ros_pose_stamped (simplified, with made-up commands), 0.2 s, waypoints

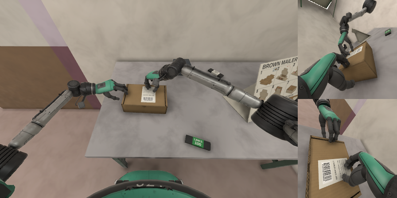R 555 -16 870, 3 3 -100, 68 73 4, 22, tips 14 30 124, 23 67 126, 6 67 125, -10 40 66, -21 39 59. L 527 153 847, 17 -56 -81, -23 78 -58, 51, tips 15 -14 124, 24 -79 125, 6 -80 125, -10 -40 66, -21 -39 59. Base. Head 0 46. Camera 119 0 1321, 63 0 -78, 0 -100 0
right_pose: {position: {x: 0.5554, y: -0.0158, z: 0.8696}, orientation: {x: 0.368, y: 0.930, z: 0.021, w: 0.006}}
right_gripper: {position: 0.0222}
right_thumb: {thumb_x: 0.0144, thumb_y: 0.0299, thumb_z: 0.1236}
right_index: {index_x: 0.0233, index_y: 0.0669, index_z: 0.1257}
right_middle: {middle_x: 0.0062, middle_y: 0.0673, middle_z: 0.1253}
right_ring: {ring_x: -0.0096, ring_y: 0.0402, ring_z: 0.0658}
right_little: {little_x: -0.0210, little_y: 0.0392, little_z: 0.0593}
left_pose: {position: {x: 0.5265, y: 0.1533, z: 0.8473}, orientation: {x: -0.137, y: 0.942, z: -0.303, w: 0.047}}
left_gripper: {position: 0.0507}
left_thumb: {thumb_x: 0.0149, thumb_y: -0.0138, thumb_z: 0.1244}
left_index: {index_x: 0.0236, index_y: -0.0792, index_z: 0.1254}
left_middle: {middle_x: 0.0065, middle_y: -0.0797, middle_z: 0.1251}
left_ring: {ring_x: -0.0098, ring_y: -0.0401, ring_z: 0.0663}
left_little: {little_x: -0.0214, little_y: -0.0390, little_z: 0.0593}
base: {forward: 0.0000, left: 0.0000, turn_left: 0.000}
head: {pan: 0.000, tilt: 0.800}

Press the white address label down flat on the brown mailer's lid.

right_pose: {position: {x: 0.4967, y: -0.0158, z: 0.8656}, orientation: {x: 0.372, y: 0.928, z: 0.022, w: 0.007}}
right_gripper: {position: 0.0250}
right_thumb: {thumb_x: 0.0142, thumb_y: 0.0256, thumb_z: 0.1246}
right_middle: {middle_x: 0.0072, middle_y: 0.0678, middle_z: 0.1256}
right_ring: {ring_x: -0.0097, ring_y: 0.0402, ring_z: 0.0659}
right_little: {little_x: -0.0215, little_y: 0.0391, little_z: 0.0586}
left_pose: {position: {x: 0.5260, y: 0.1535, z: 0.8403}, orientation: {x: -0.141, y: 0.945, z: -0.293, w: 0.039}}
left_gripper: {position: 0.0358}
left_thumb: {thumb_x: 0.0148, thumb_y: -0.0135, thumb_z: 0.1245}
left_index: {index_x: 0.0236, index_y: -0.0791, index_z: 0.1254}
left_middle: {middle_x: 0.0055, middle_y: -0.0724, middle_z: 0.1253}
left_ring: {ring_x: -0.0098, ring_y: -0.0401, ring_z: 0.0664}
left_little: {little_x: -0.0210, little_y: -0.0390, little_z: 0.0591}
base: {forward: -0.0001, left: -0.0003, turn_left: 0.000}
